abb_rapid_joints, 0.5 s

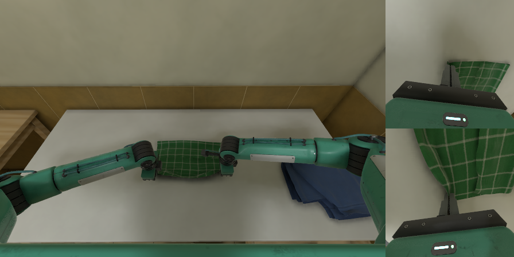R joints 63 36 -99 104 57 -71 -14, 500 -136 828, 8 0 -100, 100 0 8, 2. L joints 42 41 -75 110 44 -82 155, 483 172 838, 14 0 -99, 99 -2 14, 1. Torso joints 756. Base. Head 0 49. Camera 133 0 1544, 66 0 -75, 0 -100 0
T_ROB_R: MoveAbsJ [63.1,35.8,-99.4,103.5,56.9,-70.6,-14.3], vmax, fine, tool0;
T_ROB_R: g_MoveTo 2.0;
T_ROB_L: MoveAbsJ [42.3,41.4,-74.5,110.3,43.8,-82.0,155.2], vmax, fine, tool0;
T_ROB_L: g_MoveTo 1.5;
Set_torso [756.3];
Set_base [0.0,0.0,0.0];
Set_head [0.1,48.7];

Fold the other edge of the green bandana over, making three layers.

T_ROB_R: MoveAbsJ [64.6,35.6,-98.3,102.7,60.1,-71.8,-16.3], vmax, fine, tool0;
T_ROB_R: g_MoveTo 4.0;
T_ROB_L: MoveAbsJ [44.8,40.9,-72.4,109.8,48.8,-85.3,153.3], vmax, fine, tool0;
T_ROB_L: g_MoveTo 3.7;
Set_base [0.1,0.0,0.0];
